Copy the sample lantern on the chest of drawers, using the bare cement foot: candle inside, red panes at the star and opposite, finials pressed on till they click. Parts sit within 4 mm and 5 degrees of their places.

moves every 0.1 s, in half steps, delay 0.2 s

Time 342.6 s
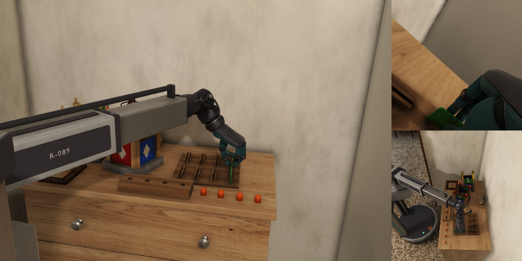C519 R534620526499600499599501485006t515537622i524560622m506557623r491531578l482532570e489571508

Rt500499500m500501500
hold
Ri500497499
Ri500496499
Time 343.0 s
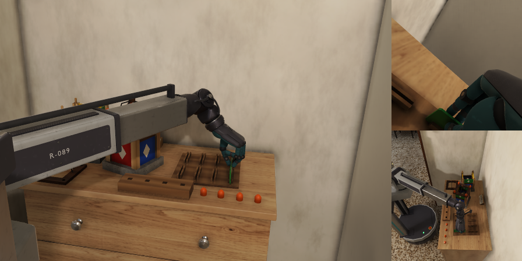C519 R534620526499600499599501485004t515538622i524559622m507555623r491531578l482532570e489571508

hold
Ri500502501
Ri500502501
Ri500498500
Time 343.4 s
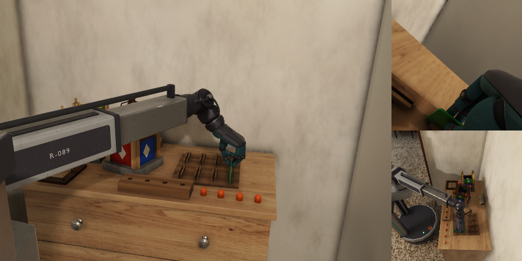C519 R534620526499600499599501485003t515538622i524556622m506556623r491531578l482532570e489571508

Ri500496499
Ri500496499
Rt501502499i500499500m500499500
Rt501507498i499498500m500497499r500500498l501500499
Rt501511496i499496499m499495498r500499496l501499496
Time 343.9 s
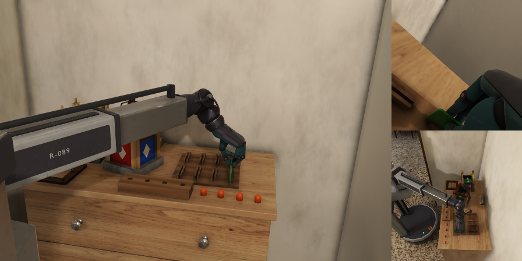C519 R534620526499600499599501485003t515538622i524555621m506556623r491531578l482532570e489571508

Rt501512495i499495498m499494497l502499496
Rt501511496i499494498r500499496l502499496
Rt501510496r500499496l502500496
Rr500499496l501499496
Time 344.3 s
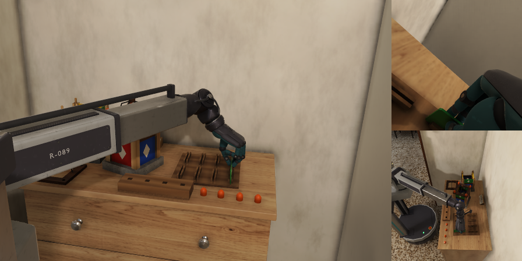C519 R534620526499600499599501485000t515540621i524554621m506555622r492530575l482531567e489571508

Rr500499496l501499496
Rr500499496l500499496
R500488502r500499496
R498470502r500499496l500501498
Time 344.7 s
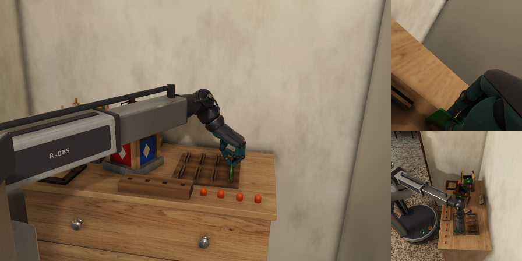C519 R534620526499600499599501485000t515540621i524554621m506554622r492529571l484530562e489571508

R494454503r500500496
R489444506498500500500
R474434513r500500497l500501499
R455428520
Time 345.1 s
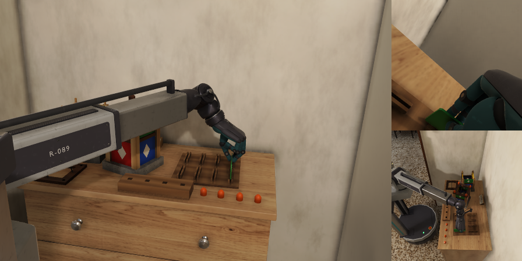C519 R534615526499600499599501485000t515540621i524554621m506554622r492528567l483530558e489566509

R441428524
R434430530498500500500r500501498
R432436530
R432438532498498500500
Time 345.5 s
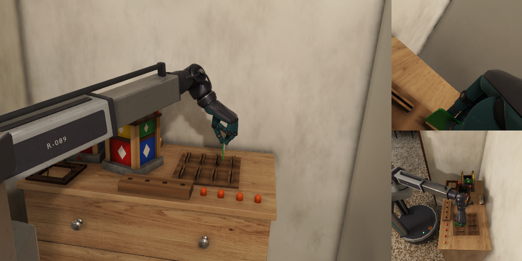C519 R527602529499600499599500485000t515540621i524554621m506554622r492528565l483531557e482553512

R436440529
R440444527498498502500
R451454523
R466470516498500502500
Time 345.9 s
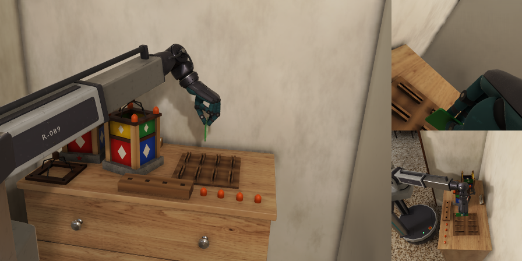C519 R511586535500600498599500486000t515540621i524554621m506554622r492529564l483531556e469542517

R481484509
R493494505
hold
hold
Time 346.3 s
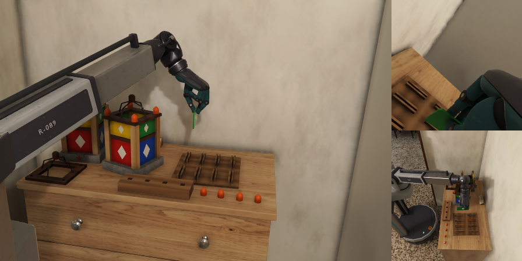C519 R504579539499600497599501486000t515540621i524554621m506554622r492529564l483531556e463536520

hold
hold
Rt500509497m500495498r500500498
R500502500
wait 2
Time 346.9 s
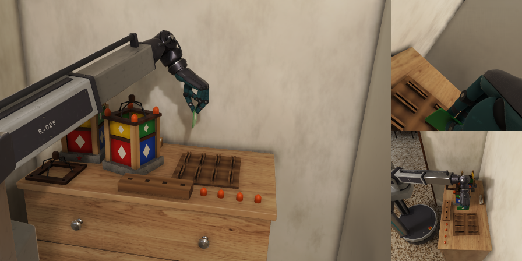C519 R503579539498600497599501486000t515540621i524554621m506554622r492529564l483531556e463535520

hold
B500503500
B500514500
B499529500
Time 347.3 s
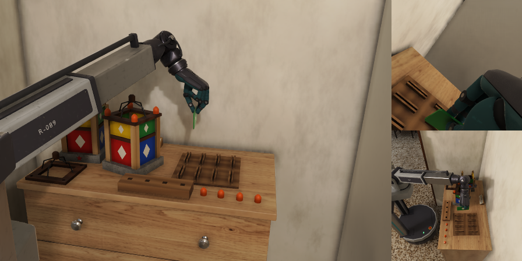C519 R504579539498600497599501486000t514540622i524554621m506554622r492529564l483531556e463536520

B499540500
B499542501
B499536501
B500522500
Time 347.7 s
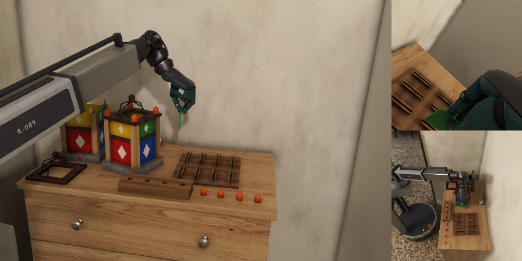C519 R490579538498600497599501486000t514540622i524554621m506555622r492529564l483531556e452535519

hold
hold
hold
hold
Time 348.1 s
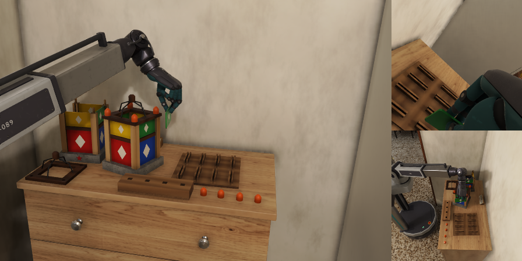C519 R483579538499600497599501486000t514540622i524554621m506554622r492529564l483531556e443536519

hold
hold
hold
R493484505
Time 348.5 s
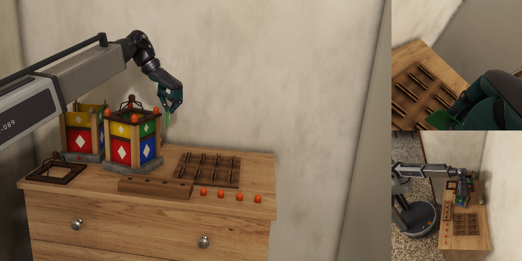C519 R483579537498600497599501486000t514540622i524554621m506554622r492529564l483531556e442536519

R482464511
R469442520498500500500
R459428523
R448424527498500500500
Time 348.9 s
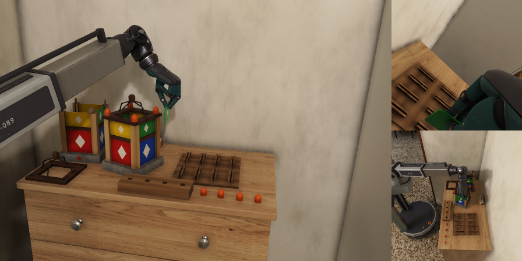C519 R480574539498600497599501486000t514540622i524554621m506555622r492529564l483531556e441533520

R438426529496498501500
R428434531
R420450532
R410466534498500502500
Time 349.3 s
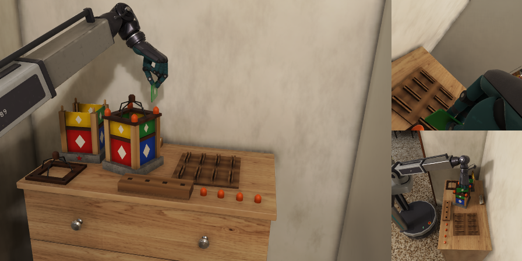C519 R470560544498600495599501487000t514540622i524554621m506554622r492529564l483531556e432519525

R407480536496498503500
R405494539
R403506539
R405516539498498502500
